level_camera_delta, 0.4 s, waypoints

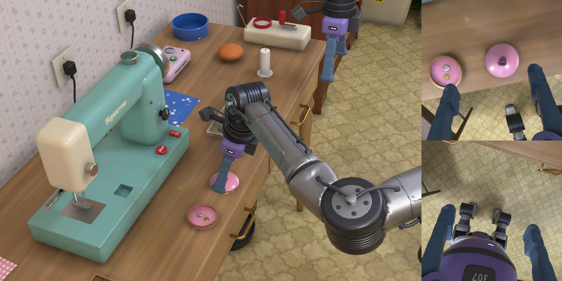R 230 643 1032, 0 100 0, 41 0 91, 100. L -6 822 903, -21 97 15, 37 -6 93, 100. Camera 897, -3 63 77, 100 5 0

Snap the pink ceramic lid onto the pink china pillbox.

L495494526496505508500
